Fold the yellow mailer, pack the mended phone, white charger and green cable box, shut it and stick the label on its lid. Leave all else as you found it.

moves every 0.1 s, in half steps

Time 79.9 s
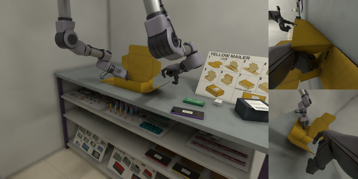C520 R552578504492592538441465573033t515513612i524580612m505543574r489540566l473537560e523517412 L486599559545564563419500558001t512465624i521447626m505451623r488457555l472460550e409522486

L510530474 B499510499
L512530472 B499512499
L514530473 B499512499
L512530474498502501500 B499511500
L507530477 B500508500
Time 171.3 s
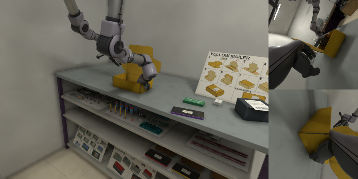C520 R522599527546571553423503563006t513535624i521556623m505557624r488557622l470557609e473522435 L470574592564576488457548576040t515480624i523426625m505426625r487426622l466425609e408506555

hold
hold
L497496482
L496488463502498501500
L490490447
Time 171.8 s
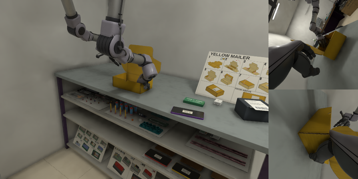C520 R522599527546571553423503563006t513535624i521556623m505557624r488557622l470557609e473522435 L469573588563577490456547577039t515480624i523426625m505426625r487426622l466425609e403510549

L487494444
L487498442500500500500
L487500442
L492502441
L496504443m500498500
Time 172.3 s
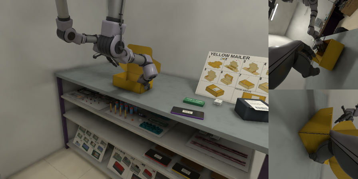C520 R522599527546570554422502562006t514535624i521556622m505557624r488557622l470557609e474522435 L467572573563577490456546577039t515480624i523426625m505427625r487426622l466425609e392517534

L507502446
L518502451
L528502454m500496501
L530502454
L532502459
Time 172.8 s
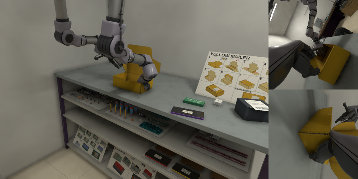C520 R522599527546571554422503563006t514535624i521556622m505557624r488557622l470557609e474522435 L473572561563577490456546577040t515480624i523426625m505425625r487427622l466426609e393521523

L536502462
L541502472m500501500r500498500
L547502482r500499500
L510498486l499496500
L456496479
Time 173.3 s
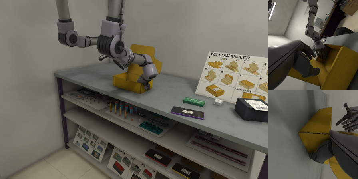C520 R522599527546571554422503563006t514535624i521556623m505557624r488557622l470557609e474522435 L480571555564577490456546577040t515480624i523426625m505425626r487425622l466426609e400522517

L419496479499496502500
L411494485499492504500l500498501
L411494498500486506500
L414494509500480508500l500501500
L416492518500478508500
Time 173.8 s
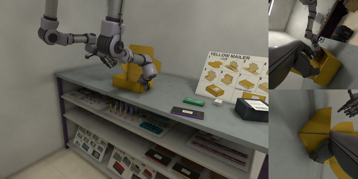C520 R522599527546571553423503563006t513535624i521556622m505557624r488557622l470557609e473522435 L457570554560580498444544570040t515480624i523426625m505425626r487425622l466424610e375519512

L415492520499476510500
L440496514498482506500
L476500504499492502500
hold
hold
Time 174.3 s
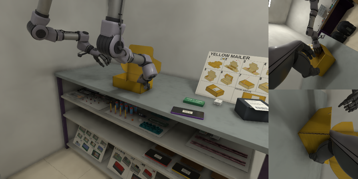C520 R522599527546571553423503563006t513535624i521556623m505557624r488557622l470557609e473522435 L447569557557582504435542564040t515480624i523426625m505425626r487425622l466425609e359513513

hold
hold
hold
L496502499
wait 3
R495520495505496495500t502507498m500499500
R495514495t500502500m500499500
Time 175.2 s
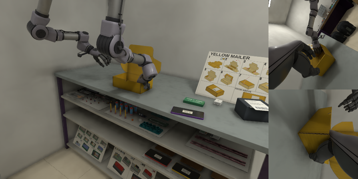C520 R522599527547571553423503563006t513535624i521556623m505557624r488557622l470557609e473522435 L447569557557582504435542564040t515480624i523426625m505425626r487425622l466425609e359513513

R495506496503498497500t500499500m500501500r500501500
R497498497i500501500l500501500
R498492499502498499500t500499500i500501500m500501500r500502500l500502500
R497480495502498501500t500499500i500502500m500502500
R484446475505492512500t500496500i500504500m500504500r500504500l499504500 L500500494499490504500
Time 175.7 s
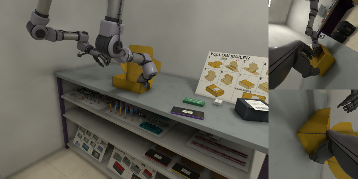C520 R521598526546571553422504563010t513533624i521557623m505558624r488558622l470558609e472522435 L447569557557582503435542564040t515480624i523426625m505425626r487425622l466425609e359513513

R475416449509486526500t501492500i501510501m500510500r499510500l498510500 L498498487495480509500
R489406430504498537500t501489500i501515502m500513501r499513500l498510501 L497498480495474511500
R515406427498518545500t501488500i502517502m500514501r499513500l497514500 L501498484497474512500
R540430424484536541500t501488500i501516501m500513500r499512500l497513500 L500496485497476512500
R560454413471550535500t501488500i501514500m500512500r499512500l497514500 L500496485495474511500
